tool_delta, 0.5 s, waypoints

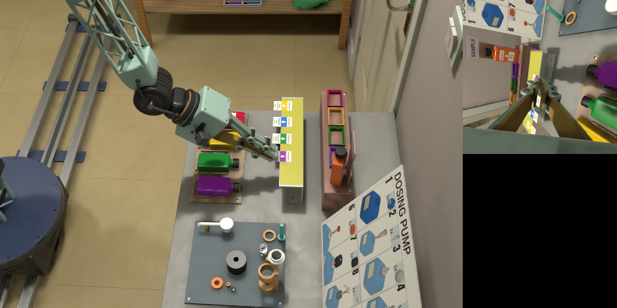R 22 1108 840, 76 65 -6, -64 76 5, 6. Camera 1204, -5 80 60, 100 6 0

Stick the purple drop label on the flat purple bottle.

R500498502501500500494
